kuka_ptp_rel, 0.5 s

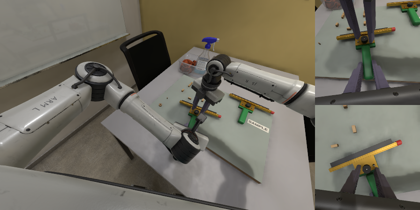R joints 78 28 -84 82 -100 89 103, 521 -141 60, 0 0 -100, -76 -65 1, 40. L joints 82 -1 -115 109 -152 79 108, 429 -106 40, 67 -24 -71, -34 -94 0, 27. Torso joints 311. Base. Camera 146 12 525, 63 10 -77, 16 -99 0

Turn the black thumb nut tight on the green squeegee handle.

R: PTP_REL {A1 2.66, A2 10.52, A3 2.76, A4 13.44, A5 -0.19, A6 0.64, A7 2.98}
L: PTP_REL {A1 1.77, A2 0.65, A3 2.80, A4 -0.26, A5 5.74, A6 -0.95, A7 -3.32}
L: GRIP(17.3)
